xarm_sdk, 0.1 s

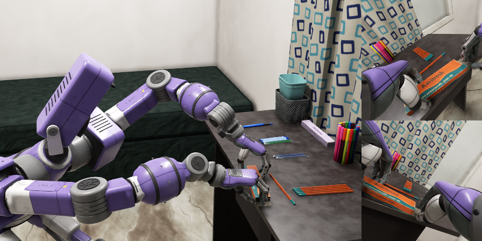R 735 261 27, 38 32 -87, 75 45 49, 11, tips 15 34 124, 21 60 125, 4 60 125, -12 60 122. L 666 392 16, 12 -14 -98, -89 -46 -4, 41, tips 16 -17 124, 21 -74 125, 4 -71 125, -12 -68 121. Camera 1115 -699 729, -51 76 -41, 83 55 -1
right.set_servo_cartesian([734.9, 261.1, 27.4, 150.6, -3.8, 123.1])
right.set_gripper_position(95)
right.move_thumb(14.7, 34.1, 124.4)
right.move_index(21.1, 59.6, 125.1)
right.move_middle(4.0, 59.9, 125.3)
right.move_ring(-12.5, 60.3, 121.8)
left.set_servo_cartesian([665.5, 392.2, 15.7, -177.8, -10.4, -62.9])
left.set_gripper_position(359)
left.move_thumb(16.0, -16.6, 124.1)
left.move_index(20.8, -73.5, 125.4)
left.move_middle(3.6, -70.8, 124.9)
left.move_ring(-12.1, -68.2, 121.2)

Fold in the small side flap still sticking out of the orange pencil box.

right.set_servo_cartesian([739.1, 264.2, 27.4, 150.6, -3.8, 123.1])
right.move_thumb(14.6, 33.8, 124.5)
right.move_index(21.0, 59.7, 125.1)
right.move_middle(4.0, 60.1, 125.3)
right.move_ring(-12.5, 59.6, 121.9)
left.set_servo_cartesian([665.4, 392.4, 12.7, -177.9, -10.4, -62.9])
left.set_gripper_position(231)
left.move_thumb(15.2, -32.6, 121.1)
left.move_index(20.7, -65.1, 123.5)
left.move_middle(4.1, -65.4, 123.5)
left.move_ring(-11.8, -66.2, 120.6)
